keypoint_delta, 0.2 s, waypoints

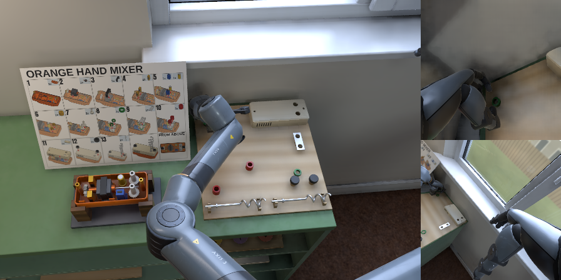R 522 606 579, 0 100 0, -40 0 92, 96, tips 17 -13 122, 29 106 123, 6 107 125, -18 107 121. L 19 980 693, 0 100 3, 38 3 -93, 20, tips 17 -21 108, 26 -71 109, 6 -44 75, -13 -40 67. Camera 1011, 3 84 53, 100 -4 0

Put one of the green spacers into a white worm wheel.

R500500500t500500500i500500500 L499513499503500497499500505t500501500i500500500m500500500r500500500
